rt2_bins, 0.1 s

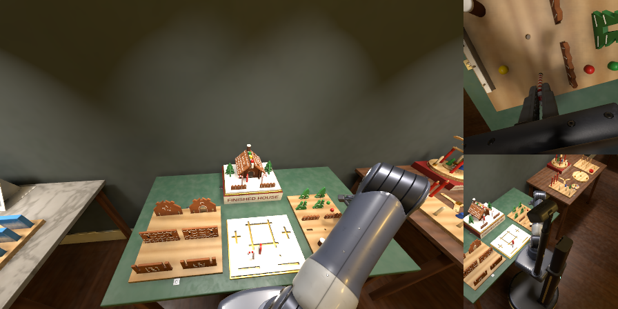R 384 -457 90, 0 3 -100, 100 -3 0, 8. Base. Camera 28 142 782, 81 -9 -59, -11 -99 0

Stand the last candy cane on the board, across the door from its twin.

0 126 137 141 128 128 128 240 128 128 128
